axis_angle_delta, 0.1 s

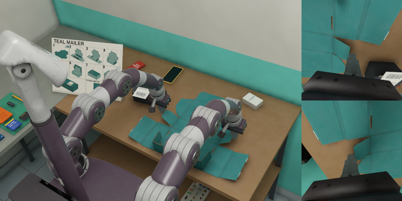R 655 -177 62, 20 -3 -98, -3 100 -4, 0. L 639 197 62, 21 5 -98, -4 100 4, 0. Base. Camera -349 -567 1311, 56 47 -69, 56 -82 -11

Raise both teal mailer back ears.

right position: 0.2 -1.9 -2.6; rotation: 0.97 -0.09 -0.21 0.3; gripper: 0.0
left position: 0.0 1.9 -2.6; rotation: -0.96 -0.20 0.17 0.4
base: 0.0 0.0 0.0
